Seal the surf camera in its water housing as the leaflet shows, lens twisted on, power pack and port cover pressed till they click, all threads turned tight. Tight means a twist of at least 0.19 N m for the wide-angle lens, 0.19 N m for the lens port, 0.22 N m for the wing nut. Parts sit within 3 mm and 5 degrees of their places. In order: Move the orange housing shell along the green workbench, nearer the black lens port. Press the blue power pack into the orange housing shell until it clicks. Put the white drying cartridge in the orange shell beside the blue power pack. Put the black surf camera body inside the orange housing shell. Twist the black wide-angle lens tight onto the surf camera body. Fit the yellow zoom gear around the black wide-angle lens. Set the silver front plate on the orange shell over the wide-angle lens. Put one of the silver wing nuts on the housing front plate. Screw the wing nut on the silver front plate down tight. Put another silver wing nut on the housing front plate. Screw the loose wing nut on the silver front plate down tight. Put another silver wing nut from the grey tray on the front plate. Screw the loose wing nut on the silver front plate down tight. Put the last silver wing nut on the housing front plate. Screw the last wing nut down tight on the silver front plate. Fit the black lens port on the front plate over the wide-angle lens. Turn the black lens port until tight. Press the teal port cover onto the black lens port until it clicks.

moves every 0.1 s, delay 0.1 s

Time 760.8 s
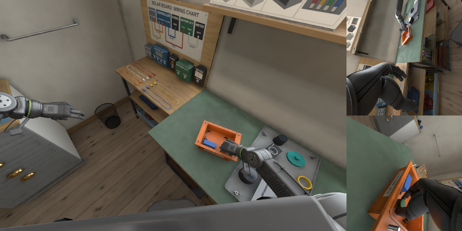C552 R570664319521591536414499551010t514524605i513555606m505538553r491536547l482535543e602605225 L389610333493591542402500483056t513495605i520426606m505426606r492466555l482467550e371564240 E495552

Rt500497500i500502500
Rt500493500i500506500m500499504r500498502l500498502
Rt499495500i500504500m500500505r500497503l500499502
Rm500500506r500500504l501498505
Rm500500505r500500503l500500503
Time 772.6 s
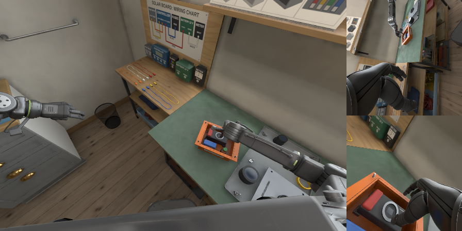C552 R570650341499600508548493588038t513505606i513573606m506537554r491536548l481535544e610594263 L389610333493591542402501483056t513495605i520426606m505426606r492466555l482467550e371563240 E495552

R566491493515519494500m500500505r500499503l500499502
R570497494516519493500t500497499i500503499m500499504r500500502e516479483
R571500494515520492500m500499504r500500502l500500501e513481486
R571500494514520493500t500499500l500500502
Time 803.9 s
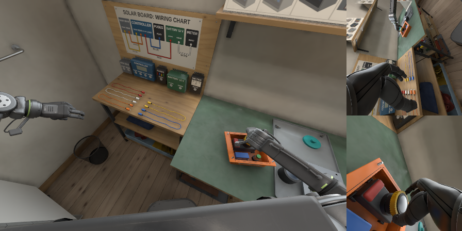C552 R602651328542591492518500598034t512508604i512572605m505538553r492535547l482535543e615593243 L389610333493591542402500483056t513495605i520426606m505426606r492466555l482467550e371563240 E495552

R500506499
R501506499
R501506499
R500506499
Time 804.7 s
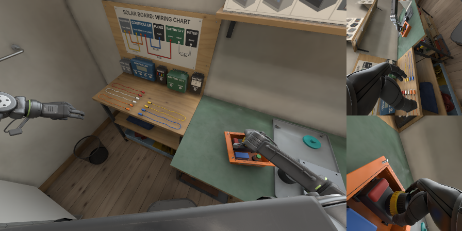C552 R602655328542591493518500598034t512508604i512572605m505538552r492535547l482535543e613595243 L389610333493591542402500483056t513495605i520426606m505426606r492466555l482467550e371563240 E495552

R501500499t500508500i501492500
R501499499t500501500i500499500
Rt500499500i500501500
Rt500499500i500502500
R500499499t500498500i500502500
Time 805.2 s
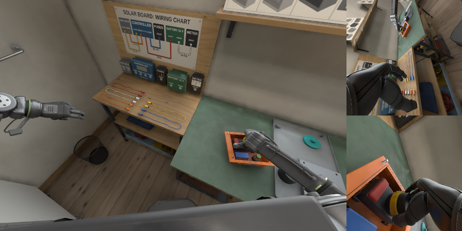C552 R602655328541591493518500598037t512506604i512574605m505538552r492535547l482535543e614595243 L389610333493591542402500483056t513495605i520426606m505426606r492466555l482467550e371563240 E495552

Rt500497500i500502500
Rt500493500i500506500m500499504r500500502l500499502
Ri500504500m500500505r500499503l500498503
Rm500500505r500497504l501498505
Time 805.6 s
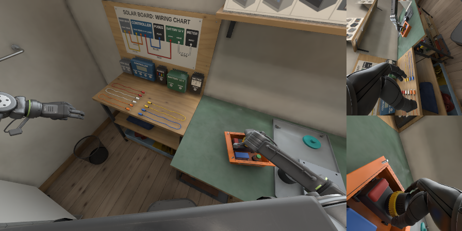C552 R601655328542591493518500598043t512502605i512578606m505537554r492535548l482535544e614595243 L389610333493591542402500483056t513495605i520426606m505426606r492466555l482467550e371563240 E495552

R501497499m500500505r500499505l500500503
R501486499m500500505l500500503
R501473496501501500500t500497500i500503500m500499504
R504464488503504501500t500492499i500509499r500500502
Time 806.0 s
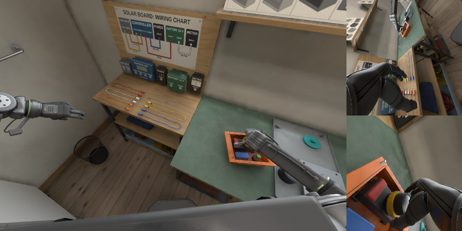C552 R602652328541591493518500598047t512499604i512579605m505537561r492534553l482533548e614594243 L389610333493591542402500483056t513495605i520426606m505426606r492466555l482467550e371563240 E495552

R508464477506508502500t500491499i500509499m500500501l501499501e517470484
R512473468510515503500
R513483462514520504500
R516492456517524504500l500500501
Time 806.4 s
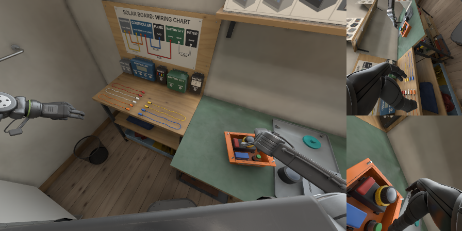C552 R604641320538592496530491595060t512490603i512588604m505537562r492534555l482532550e619585237 L389610333493591542402500483056t513495605i520426606m505426606r492466555l482467550e371563240 E495552

R518497452518526504500
R521499450518527504500e467519433
R523499451518527504500e451526430
R528499453519526504500e436531432
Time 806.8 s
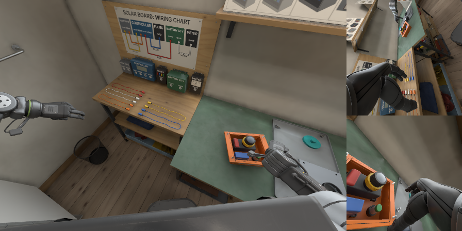C552 R610640304532595506559475577060t512489603i513587604m505537562r492534555l482533550e614588217 L389610333493591542402500483056t513495605i520426606m505426606r492466555l482467550e371564240 E495552

R533500455518526504500e434527443
R539501459515527504500e441523461
R544501463511528505500e454519479
R551501468506529508500
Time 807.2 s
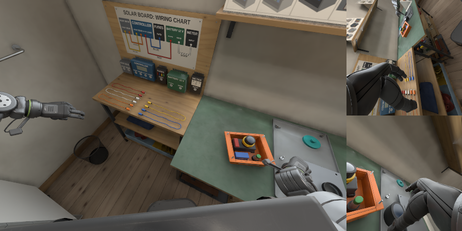C552 R622639289530594516581466547060t512489603i513587604m505537562r492534555l482533550e593597196 L389610333493591542402501483056t513495605i520426606m505426606r492466555l482467550e371564241 E495552

R557501472502530510500
R563501477500530511500
R567500481499530511500e522507529
R570500483498529512500e531501534
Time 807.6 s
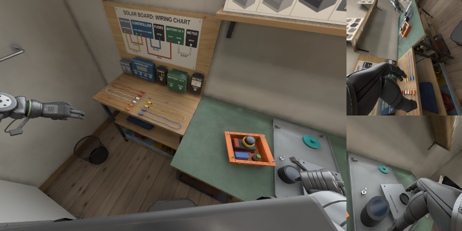C552 R643640279522597510596477514060t512489603i513587604m505537562r492534555l482533550e588601197 L389610333493591542402501483056t513495605i520426606m505426606r492466555l482467550e371564241 E495552

R572500485498529512500e552475530
R571501486498529511500e563455530
R569503487498528511500e559451534
R559511489499524509500e542465538
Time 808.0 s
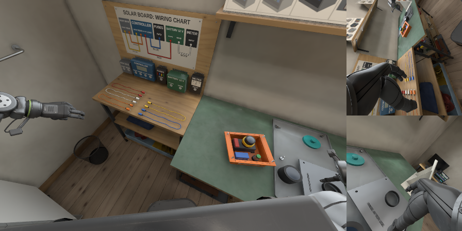C552 R668640274509600502597492479060t512489603i513587604m505537562r492534555l482533550e604595208 L389610333493591542402500483056t513495605i520426606m505426606r492466555l482467550e371564240 E495552

R547520491499519507500e528478538
R530530493499512504500e517489531
R517536495e508499524
R508534496
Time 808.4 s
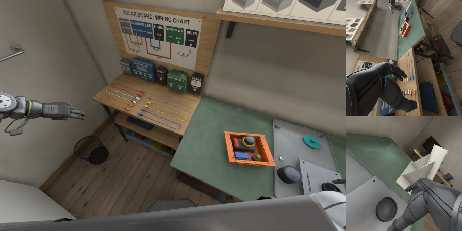C552 R683649271500600500591500459060t512489603i513587604m505537562r492534555l482533550e616585221 L389610333493591542402500483056t513495605i520426606m505426606r492466555l482467550e371564240 E495552

R503528498
R501517498
hold
hold
